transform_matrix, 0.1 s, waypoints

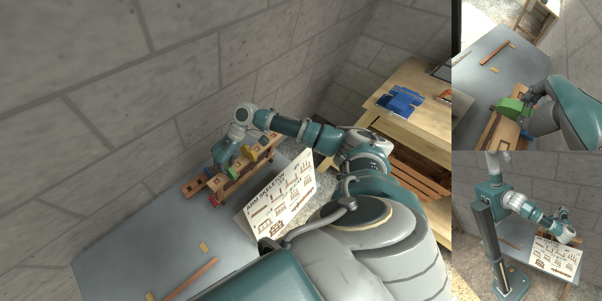R 409 -188 257, -7 -2 -100, -21 98 -1, 13, tips 15 31 124, 25 59 126, 7 60 125, -10 43 56, -22 42 51. Base. Head -27 56. Camera 116 -37 866, 50 -25 -83, -45 -89 0
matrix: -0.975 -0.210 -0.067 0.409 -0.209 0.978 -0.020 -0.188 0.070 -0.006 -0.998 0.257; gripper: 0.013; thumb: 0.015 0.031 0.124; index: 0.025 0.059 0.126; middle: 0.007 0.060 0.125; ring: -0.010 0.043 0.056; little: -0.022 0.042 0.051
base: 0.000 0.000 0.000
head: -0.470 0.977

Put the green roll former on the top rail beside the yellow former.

matrix: -0.973 -0.220 -0.068 0.409 -0.219 0.975 -0.023 -0.188 0.072 -0.007 -0.997 0.254; gripper: 0.015; index: 0.025 0.061 0.126; middle: 0.007 0.062 0.125; little: -0.021 0.042 0.051
head: -0.474 0.976
